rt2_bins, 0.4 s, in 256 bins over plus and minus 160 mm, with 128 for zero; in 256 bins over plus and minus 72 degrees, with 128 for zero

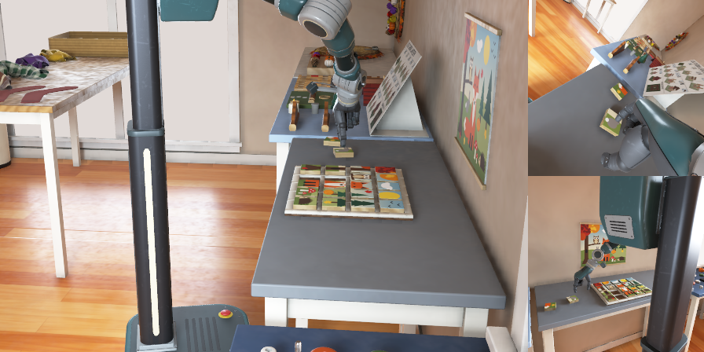R 459 -36 66, 5 -1 -100, 15 99 0, 41, tips 15 8 125, 15 85 125, 7 44 74, -10 40 66, -21 39 60. Base. Camera -55 -1941 589, 14 94 -31, 99 -15 0

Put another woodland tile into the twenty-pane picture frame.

0 155 162 118 128 132 132 146 128 128 128 128 128 128 128 128 128 128 128 128 128 128 128 128 128 128
